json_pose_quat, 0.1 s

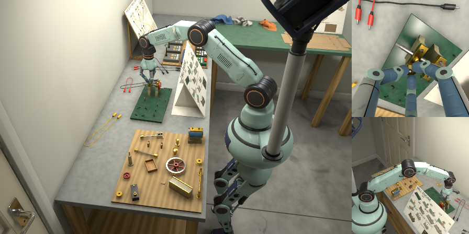R 564 -296 976, 1 0 -100, -100 1 -1, 11, tips 0 -11 144, 15 3 145, -11 9 145. Base. Camera 263 1046 1853, 8 -76 -65, -99 -12 3
{"arm": {"position": [0.564, -0.296, 0.976], "rotation": [0.003, -0.704, 0.711, -0.003], "gripper": 0.011, "thumb": [0.000, -0.011, 0.144], "index": [0.015, 0.003, 0.145], "middle": [-0.011, 0.009, 0.145]}, "base": [0.000, 0.000, 0.000]}

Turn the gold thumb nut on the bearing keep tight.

{"arm": {"position": [0.564, -0.297, 0.973], "rotation": [0.003, -0.642, 0.766, -0.003], "gripper": 0.000, "thumb": [0.000, -0.005, 0.141], "index": [0.000, 0.001, 0.139], "middle": [-0.001, 0.001, 0.139]}}
